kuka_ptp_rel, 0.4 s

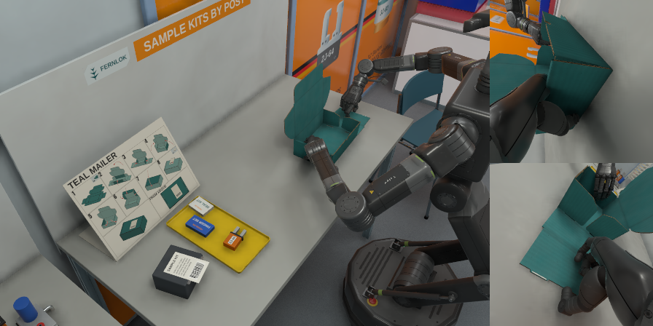R joints 67 50 -82 70 123 -64 -85, 486 -252 0, 1 10 -100, 0 100 10, 31, tips 16 15 107, 16 78 107, 6 44 74, -10 40 66, -21 39 60. L joints 41 48 -54 101 79 -40 -70, 496 133 22, 56 -11 -82, 6 99 -10, 3, tips 13 -36 123, 20 -54 124, 5 -55 124, -12 -55 121, -28 -56 109. Torso joints 327. Base. Camera -65 1311 1125, 45 -60 -66, -81 -59 -2

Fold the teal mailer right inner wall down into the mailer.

R: PTP_REL {A1 1.93, A2 -0.10, A3 -1.42, A4 2.30, A5 -0.09, A6 1.04, A7 2.68}
R: GRIP(20.5)
R: SET_thumb({thumb_x 0.1, thumb_y 2.3, thumb_z 0.2})
R: SET_index({index_x 0.4, index_y -0.2, index_z 0.9})
L: PTP_REL {A1 -0.12, A2 0.10, A3 0.05, A4 0.00, A5 0.19, A6 0.10, A7 -0.22}
L: GRIP(0.0)
